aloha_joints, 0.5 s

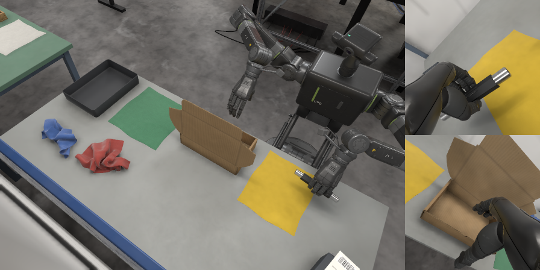R joints 12 118 25 128 101 -66 49, 407 -298 1030, 0 0 -100, 100 0 0, 96, tips 15 -12 123, 21 106 124, 4 106 125, -13 107 122, -28 104 102. L joints 109 36 -80 108 69 -85 62, 539 93 961, 0 0 -100, -99 16 0, 20, tips 15 -30 124, 21 -65 125, 5 -65 125, -12 -67 121, -28 -62 109. Torso joints 174. Base. Camera 1171 -32 1883, -51 -31 -80, -55 83 3
[1.900, 0.637, -1.393, 1.883, 1.197, -1.484, 1.083, 0.21, 0.015, -0.030, 0.124, 0.021, -0.065, 0.125, 0.005, -0.065, 0.125, -0.012, -0.067, 0.121, -0.028, -0.062, 0.109, 0.215, 2.052, 0.431, 2.226, 1.757, -1.158, 0.860, 1.00, 0.015, -0.012, 0.123, 0.021, 0.106, 0.124, 0.004, 0.106, 0.125, -0.013, 0.107, 0.122, -0.028, 0.104, 0.102, 0.174, 0.000, 0.000, 0.000]

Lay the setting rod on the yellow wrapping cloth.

[1.871, 0.415, -1.443, 1.837, 1.089, -1.567, 1.332, 0.05, 0.016, -0.056, 0.113, 0.021, -0.048, 0.119, 0.005, -0.055, 0.121, -0.012, -0.063, 0.120, -0.028, -0.062, 0.109, 0.215, 2.051, 0.430, 2.227, 1.756, -1.158, 0.861, 1.00, 0.015, -0.012, 0.123, 0.021, 0.106, 0.124, 0.004, 0.106, 0.125, -0.013, 0.107, 0.122, -0.028, 0.104, 0.102, 0.174, 0.000, 0.000, 0.000]
